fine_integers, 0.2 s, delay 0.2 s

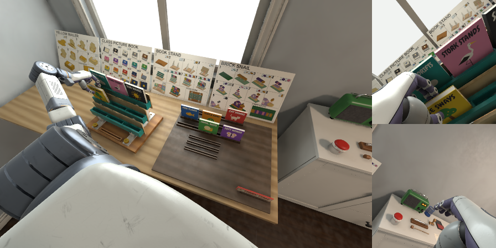R 501 -405 380, 53 0 -85, 85 0 53, 96, tips 15 -12 123, 21 106 124, 4 106 125, -13 107 122, -28 104 102. L 333 811 231, 19 2 -98, -97 -16 -19, 20, tips 15 -29 124, 23 -65 125, 6 -65 125, -10 -40 66, -22 -39 59. Base. Head 37 52. Camera 110 45 753, 49 36 -79, 60 -80 0
50146,-40484,37951,19028,19056,5435,9600,1501,-1210,12305,2109,10570,12422,396,10637,12530,-1254,10677,12160,-2812,10443,10218,33337,81068,23091,-22878,19401,-1981,2043,1485,-2922,12450,2344,-6457,12527,626,-6473,12536,-1013,-3986,6607,-2173,-3909,5921,0,0,0,6376,9139

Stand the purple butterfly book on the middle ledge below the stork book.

50153,-40498,37933,19015,19067,5410,9600,1492,-1200,12307,2112,10562,12425,393,10631,12533,-1256,10666,12164,-2812,10435,10223,34032,80301,30264,-22864,19391,-1961,2436,1484,-2722,12449,2344,-6657,12527,626,-6673,12536,-1018,-3976,6607,-2148,-3912,5927,6,4,2,6369,9137
